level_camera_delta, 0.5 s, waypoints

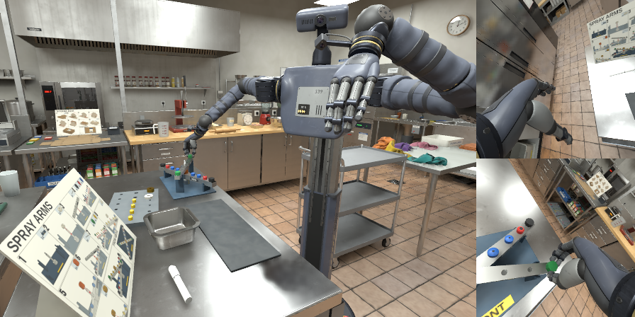R -269 365 1438, 0 100 -1, -83 1 56, 17, tips 14 30 124, 24 64 125, 6 61 125, -10 42 56, -22 42 51. L 206 64 518, 0 100 0, 60 0 80, 96, tips 15 12 123, 21 -106 124, 4 -106 125, -13 -107 122, -28 -104 102. Base. Camera 1392, 0 26 97, 100 -1 0

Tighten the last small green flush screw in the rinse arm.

R499499500501620499484t503511497i499495499m500495498r501499501l501499501 L499500499 B500500500
